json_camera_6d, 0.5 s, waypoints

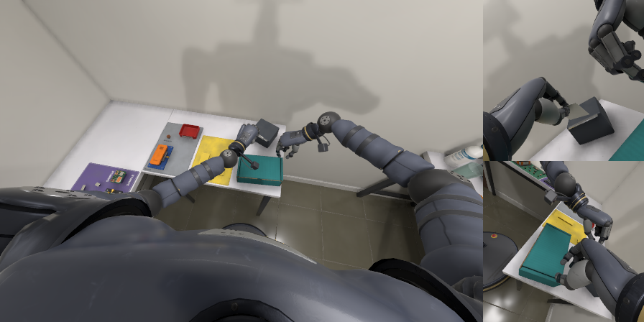R 186 -23 710, -5 60 80, -98 -18 8, 9, tips 15 29 125, 15 64 125, 6 44 74, -10 40 66, -21 39 60. L 75 -128 758, 38 -19 91, -38 86 34, 0, tips 15 -41 123, 17 -51 125, 6 -45 63, -10 -43 56, -22 -42 51. Base. Head 12 62. Camera 767, 0 -46 -89
{"right": {"position": [0.186, -0.023, 0.710], "rotation": [-0.193, 0.778, -0.598, -0.980, -0.183, 0.078], "gripper": 0.009, "thumb": [0.015, 0.029, 0.125], "index": [0.015, 0.064, 0.125], "middle": [0.006, 0.044, 0.074], "ring": [-0.010, 0.040, 0.066], "little": [-0.021, 0.039, 0.060]}, "left": {"position": [0.075, -0.128, 0.758], "rotation": [0.846, 0.469, -0.254, -0.376, 0.863, 0.338], "gripper": 0.000, "thumb": [0.015, -0.041, 0.123], "index": [0.017, -0.051, 0.125], "middle": [0.006, -0.045, 0.063], "ring": [-0.010, -0.043, 0.056], "little": [-0.022, -0.042, 0.051]}, "base": [0.000, 0.000, 0.000], "head": [0.214, 1.089]}

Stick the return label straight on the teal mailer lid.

{"right": {"position": [0.186, -0.022, 0.708], "rotation": [-0.193, 0.779, -0.597, -0.980, -0.183, 0.078], "gripper": 0.009, "thumb": [0.016, 0.030, 0.124], "index": [0.015, 0.064, 0.125], "middle": [0.006, 0.043, 0.073], "ring": [-0.010, 0.040, 0.065], "little": [-0.021, 0.039, 0.059]}, "left": {"position": [0.082, -0.045, 0.722], "rotation": [0.973, 0.177, -0.147, -0.100, 0.901, 0.422], "gripper": 0.000, "thumb": [0.017, -0.051, 0.119], "index": [0.019, -0.038, 0.120], "middle": [0.006, -0.045, 0.064], "ring": [-0.011, -0.043, 0.056], "little": [-0.022, -0.041, 0.051]}, "base": [0.000, 0.000, -0.001], "head": [0.213, 1.089]}
